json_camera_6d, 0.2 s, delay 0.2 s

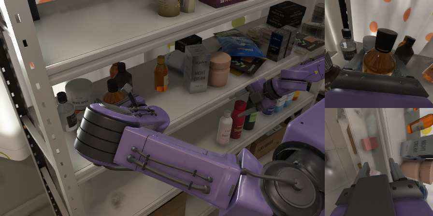R 265 -9 1061, -63 36 69, -43 -90 7, 58. L -166 -32 974, -67 -34 65, 73 -42 53, 75. Camera 1605, 0 -78 -62
{"right": {"position": [0.265, -0.009, 1.061], "rotation": [-0.642, 0.250, -0.725, -0.431, -0.900, 0.072], "gripper": 0.058}, "left": {"position": [-0.166, -0.032, 0.974], "rotation": [-0.092, -0.839, -0.537, 0.732, -0.422, 0.534], "gripper": 0.075}}

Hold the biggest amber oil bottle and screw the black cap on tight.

{"right": {"position": [0.266, -0.009, 1.061], "rotation": [-0.641, 0.249, -0.726, -0.430, -0.900, 0.071], "gripper": 0.058}, "left": {"position": [-0.170, -0.026, 0.984], "rotation": [-0.090, -0.840, -0.535, 0.734, -0.419, 0.534], "gripper": 0.065}}
